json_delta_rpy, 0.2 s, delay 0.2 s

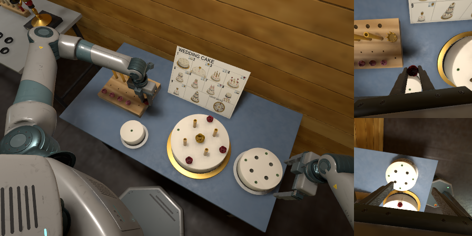R 592 -344 297, -4 13 -99, -97 -26 0, 128. L 504 348 192, 0 0 -100, 36 -93 0, 34. Base. Camera 231 -172 1116, 30 33 -90, 69 -72 -3

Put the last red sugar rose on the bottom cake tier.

{"right": {"position": {"x": 0.0, "y": -0.3, "z": -0.1}}, "left": {"position": {"x": 4.2, "y": -48.0, "z": 5.5}, "rotation": {"roll": 0.2, "pitch": 0.0, "yaw": -1.2}, "grip": 0.23}}
